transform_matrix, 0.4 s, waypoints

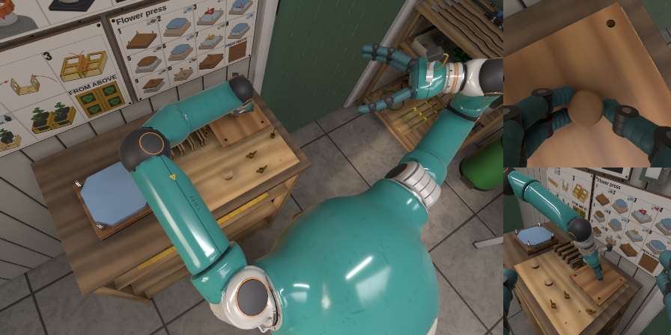R 317 -218 390, 66 67 -34, 74 -65 15, 126, tips 0 -75 146, 12 74 147, -12 74 147. L 580 -57 64, 36 -21 -91, -50 -86 0, 24, tips 0 21 145, 12 -19 146, -12 -20 147. Base. Camera 83 292 892, 32 -31 -89, -54 -84 10
right matrix: 0.119 0.740 0.662 0.317 0.353 -0.655 0.669 -0.218 0.928 0.154 -0.339 0.390; gripper: 0.126; thumb: 0.000 -0.075 0.146; index: 0.012 0.074 0.147; middle: -0.012 0.074 0.147
left matrix: 0.785 -0.503 0.362 0.580 -0.459 -0.864 -0.206 -0.057 0.416 -0.005 -0.909 0.064; gripper: 0.024; thumb: 0.000 0.021 0.145; index: 0.012 -0.019 0.146; middle: -0.012 -0.020 0.147
base: 0.000 0.000 0.000

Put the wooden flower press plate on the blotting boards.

left matrix: 0.785 -0.503 0.362 0.580 -0.459 -0.864 -0.206 -0.057 0.416 -0.005 -0.909 0.073; gripper: 0.006; thumb: 0.000 -0.004 0.134; index: 0.012 -0.001 0.139; middle: -0.012 -0.001 0.140
